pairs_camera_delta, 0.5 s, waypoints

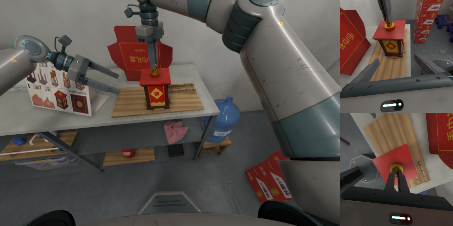R -76 -231 556, 0 67 75, 46 -66 59, 11. L -255 -143 538, 72 24 65, 33 71 -63, 128. Base. Camera 1349, 0 -67 -74

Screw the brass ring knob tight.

R: position x=+0 y=+0 z=+0 rotation rx=+0.0 ry=+0.7 rz=+0.7 grip=+29 | L: position x=+0 y=+0 z=+0 | base forward=+0 left=+0 turn_left=+0.0
